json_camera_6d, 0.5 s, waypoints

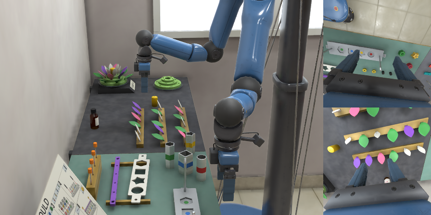R -77 -92 2016, -1 92 40, 3 40 -92, 57. L 176 217 1243, 1 92 40, 2 40 -92, 94. Base. Camera 1729, -1 -92 -40
{"right": {"position": [-0.077, -0.092, 2.016], "rotation": [0.999, -0.004, 0.035, 0.034, 0.400, -0.916], "gripper": 0.057}, "left": {"position": [0.176, 0.217, 1.243], "rotation": [1.000, -0.023, 0.016, 0.024, 0.402, -0.915], "gripper": 0.094}, "base": [0.000, 0.000, 0.000]}

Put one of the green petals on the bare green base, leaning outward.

{"right": {"position": [-0.027, -0.042, 2.091], "rotation": [0.999, 0.003, 0.038, 0.034, 0.404, -0.914], "gripper": 0.057}, "left": {"position": [0.176, 0.217, 1.243], "rotation": [1.000, -0.023, 0.016, 0.024, 0.401, -0.916], "gripper": 0.094}, "base": [0.000, 0.000, 0.000]}
